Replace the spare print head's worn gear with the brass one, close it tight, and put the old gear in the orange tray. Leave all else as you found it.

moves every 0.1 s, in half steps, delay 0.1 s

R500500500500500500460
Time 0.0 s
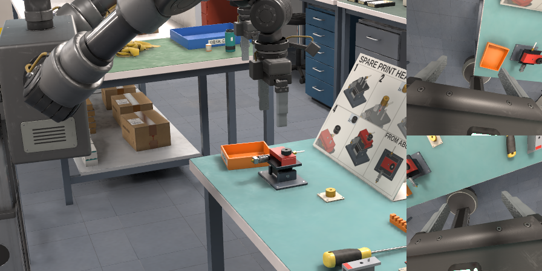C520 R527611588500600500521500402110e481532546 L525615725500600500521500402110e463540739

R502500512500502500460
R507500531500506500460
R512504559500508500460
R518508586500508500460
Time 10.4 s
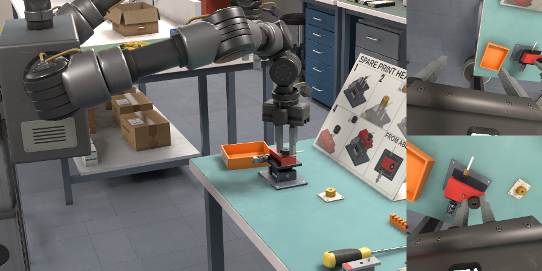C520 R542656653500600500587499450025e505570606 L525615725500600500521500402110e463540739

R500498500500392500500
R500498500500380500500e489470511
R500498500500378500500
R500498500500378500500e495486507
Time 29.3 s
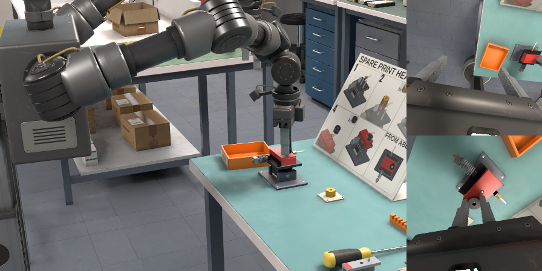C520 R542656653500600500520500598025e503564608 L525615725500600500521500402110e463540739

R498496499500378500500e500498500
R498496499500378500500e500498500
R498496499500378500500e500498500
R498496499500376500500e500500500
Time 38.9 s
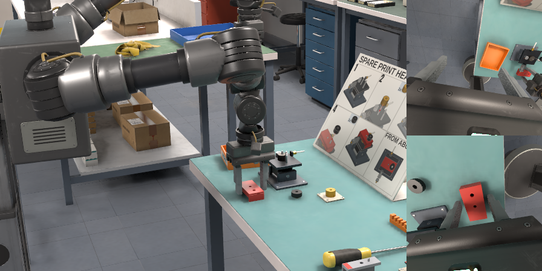C520 R518674637500600500405500468056e509576584 L525615725500600500521500402110e463540739

R511434511
R524418525
R546422545
R563436561e485460572
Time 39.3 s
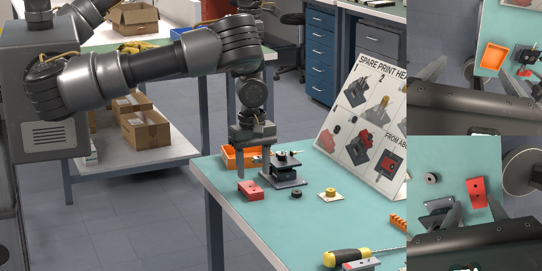C520 R520662639500600500405500468053e508568584 L525615725500600500521500402110e463540739

R572456571
R572472571
R556496558
R541516541
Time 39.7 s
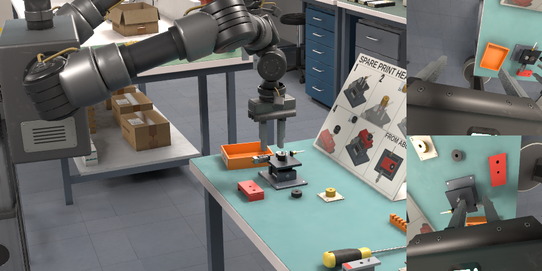C520 R534651653499600500405499468035e504563602 L525615726500600500521500402110e463540739

R522536520
R508544506
R503542499
R501530498
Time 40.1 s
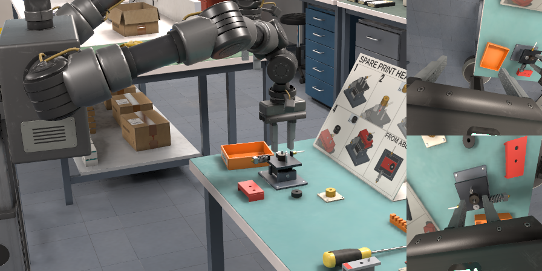C520 R540657658499600500405499468035e504569611 L525615725500600500521500402110e463540739

R500518500
hold
R498500499
hold
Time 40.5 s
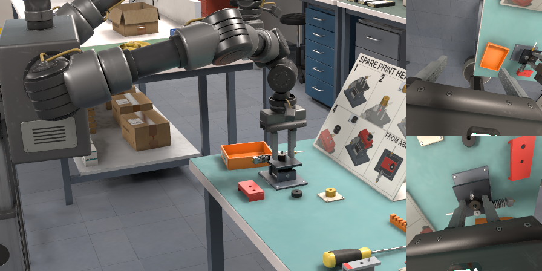C520 R540662658500600500405500468035e504571612 L525615725500600500521500402110e463540739

hold
R500500500500500500466
hold
hold
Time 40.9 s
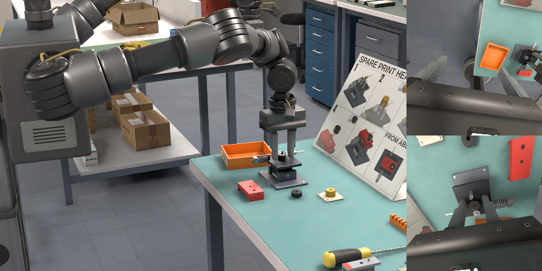C520 R540662658500600500405500468035e504571611 L525615725500600500521500402110e463540739

hold
hold
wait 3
R500484500
R500466500
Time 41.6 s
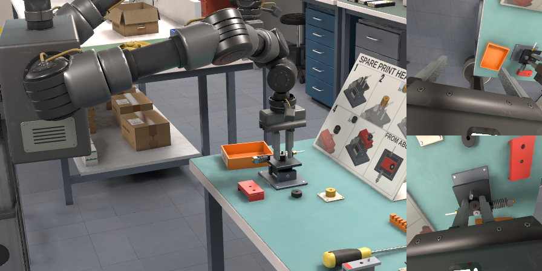C520 R540661658500600500405500468023e504571611 L525615725500600500521500402110e463540739

R500450500
R497450503
R484462524
R465482548
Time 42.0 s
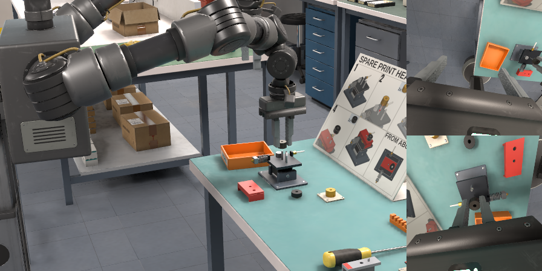C520 R539652659500600500405500468023e503566611 L525615725500600500521500402110e463540739

R451498571
R443508585
R439518589
R440526586
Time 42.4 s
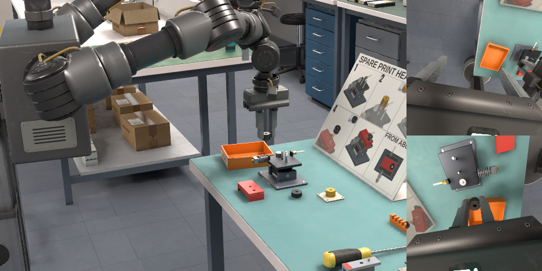C520 R529652674500600500405500468023e499565621 L525615725500600500521500402110e463540739

R447536575
R456542564
R473538539
R486532518
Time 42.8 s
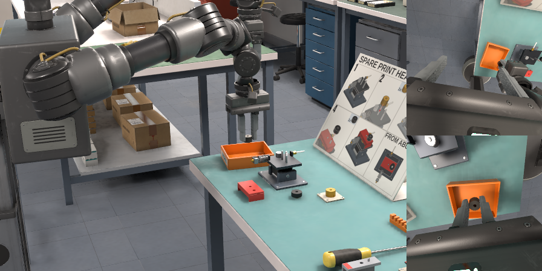C520 R519660689500600499405499468023e493572634 L525615725500600500521500402110e463540739

R495518507
hold
hold
hold
R500516500
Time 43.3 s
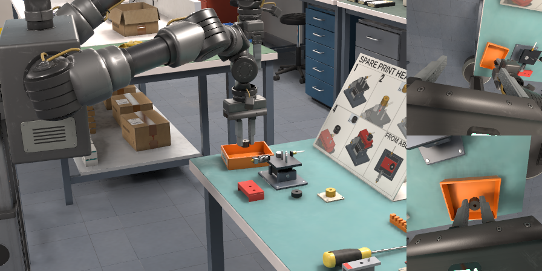C520 R518663690500600500405500468023e492575637 L525615725500600500521500402110e463540739

R501532498
R501546498
R500548500
R499538502
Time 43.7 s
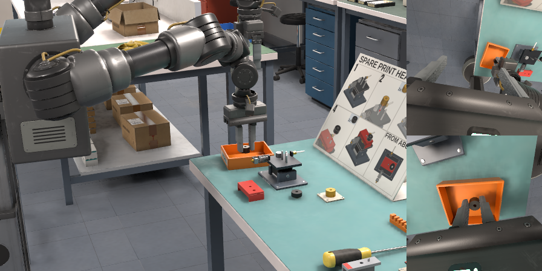C520 R518669690500600500405500468023e492579637 L525615725500600500521500402110e463540739

R500524500
hold
hold
hold
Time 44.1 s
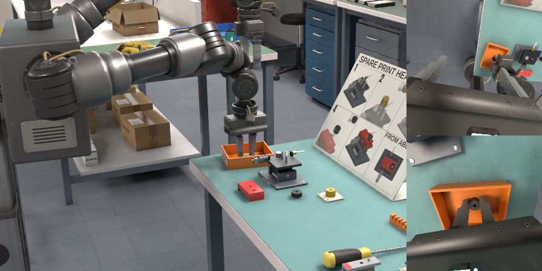C520 R518675690500600500405500468023e492583638 L525615725500600500521500402110e463540739

R500500500500500500515
hold
hold
hold
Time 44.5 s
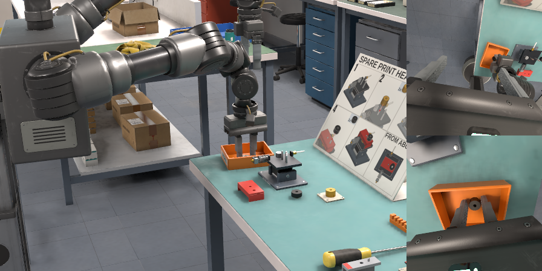C520 R518675690500600500405500468036e492583638 L525615725500600500521500402110e463540739

R498500499
hold
hold
hold
R500482500
